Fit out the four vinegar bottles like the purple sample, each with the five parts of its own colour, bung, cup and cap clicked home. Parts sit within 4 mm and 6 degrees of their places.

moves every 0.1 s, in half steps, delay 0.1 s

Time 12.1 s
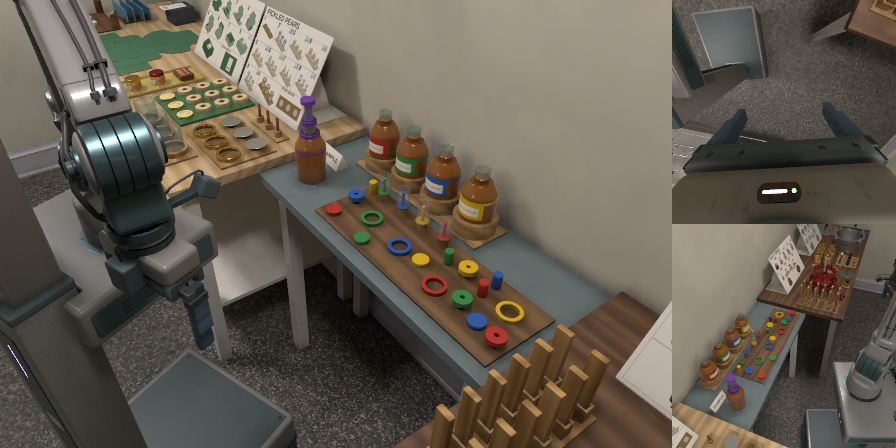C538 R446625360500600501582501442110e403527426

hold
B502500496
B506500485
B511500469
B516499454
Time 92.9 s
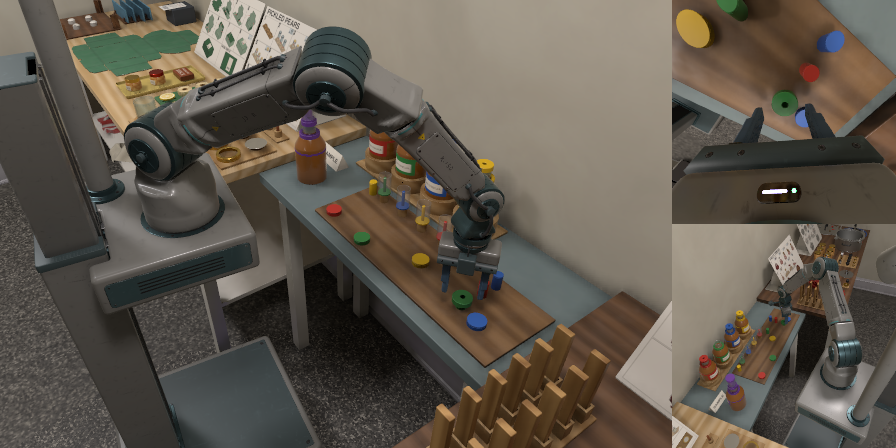C538 R558695439500600500595500468060e496574429

hold
R503516504
R505532504
R505536503
R503528499
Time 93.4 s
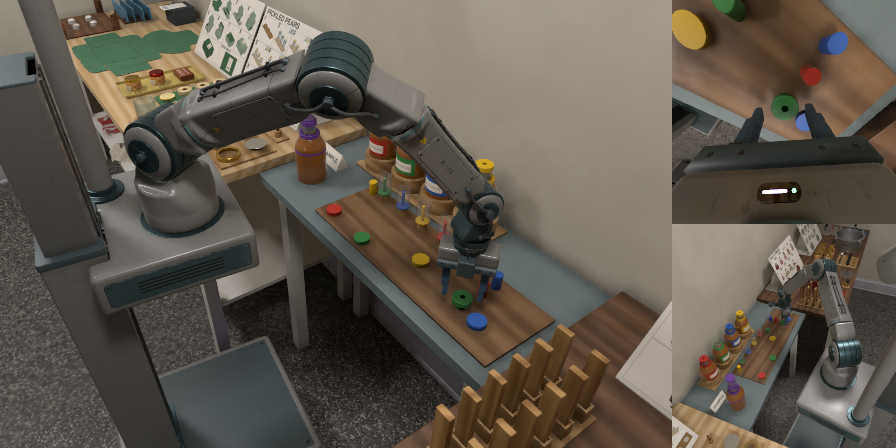C538 R559699440500600500595500468060e498578429

R500516500
hold
hold
R498500499500500500460
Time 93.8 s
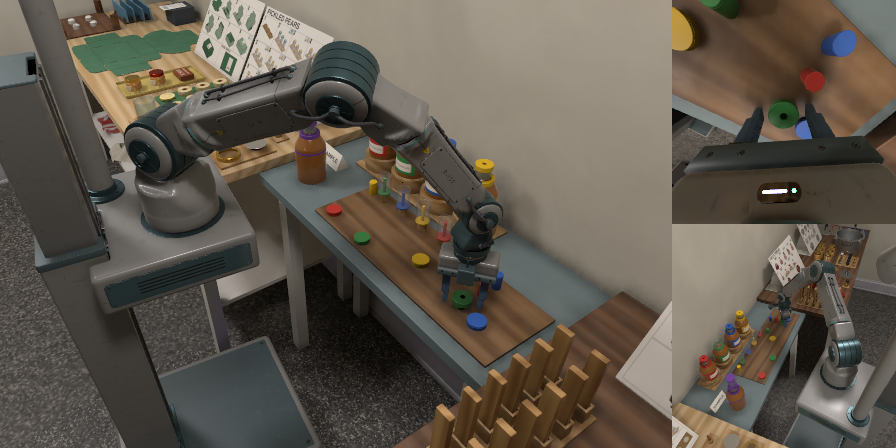C538 R559702440500600500595500468060e499579429

R500500500500500500460
R500500500500500500460
R500500500500500500490
R500500500500500500490
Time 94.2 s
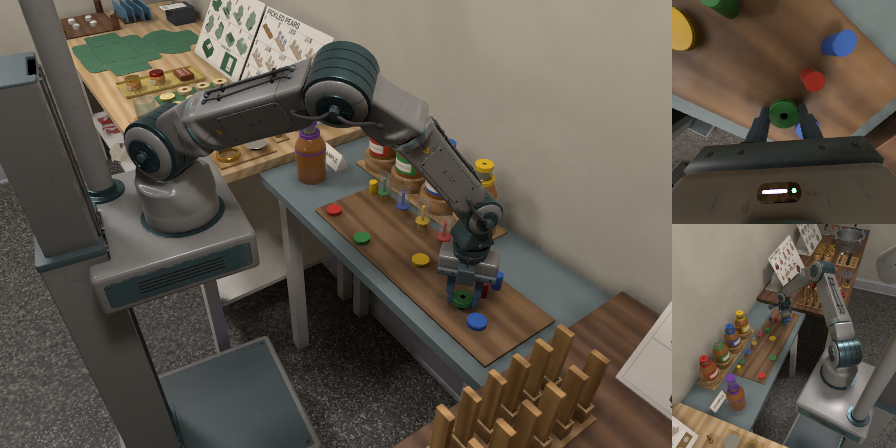C538 R559702440500600500595500468040e499579429

R500500500500500500490
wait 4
R498474504
R497448512
R496428531500504500500
R495424556502510501500
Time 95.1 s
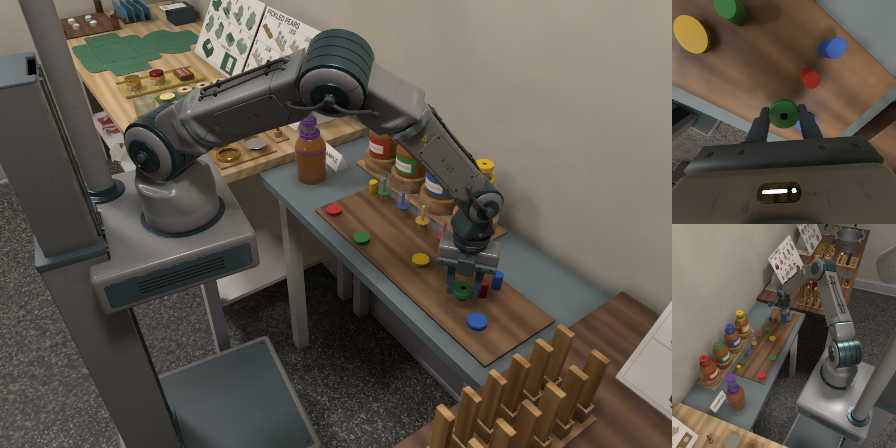C538 R558693443501600500594499467040e496572431

R492430576500514500500
R488442590499516502500
R489452597499516502500
R489460599502516501500
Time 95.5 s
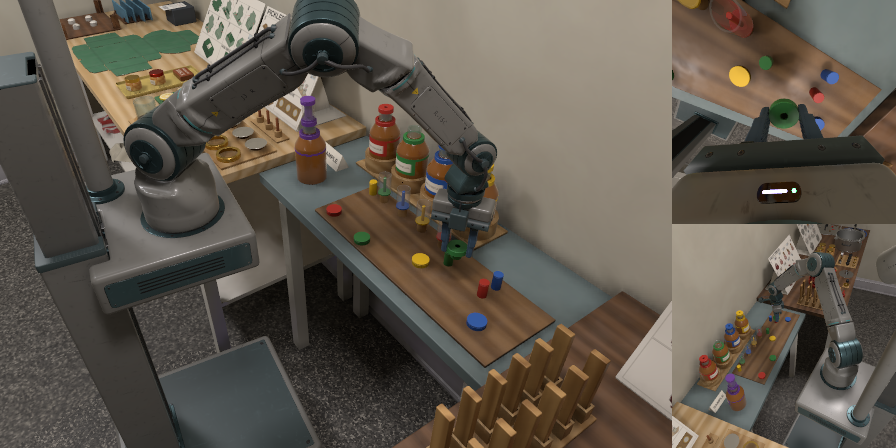C538 R556679464500600499589500455040e493562443

R489464601502516501500
R488468603500516500500
R490468604500516500500
R488468603502516501500
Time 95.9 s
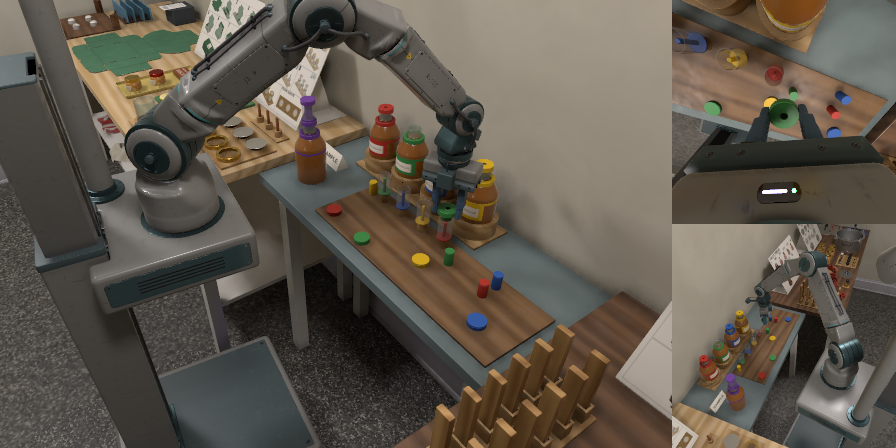C538 R554672486500600500583500444040e492557456

R488468603502516501500e493490550
R488468603500518500500e494494553
R490468604500518500500
R488468603501516498500
